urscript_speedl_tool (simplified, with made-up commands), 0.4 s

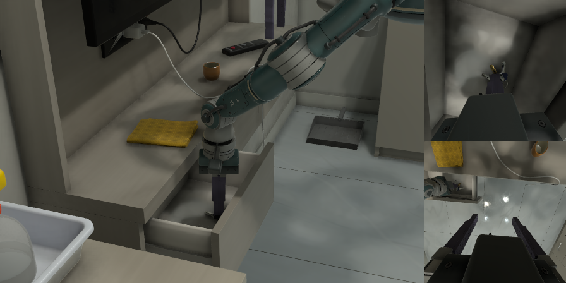R 127 413 1330, 0 100 0, 36 0 93, 80. L -8 743 1112, -3 100 1, 100 3 -1, 0. Camera 762, -1 46 89, 100 3 0

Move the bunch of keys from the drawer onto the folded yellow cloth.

right: speedl(in_tool([0.000, 0.000, 0.000, 0.00, 0.00, 0.00]), a=5)
right: rq_move(0)
left: speedl(in_tool([0.001, 0.002, -0.018, -0.02, -0.01, -0.08]), a=5)
left: rq_move(255)
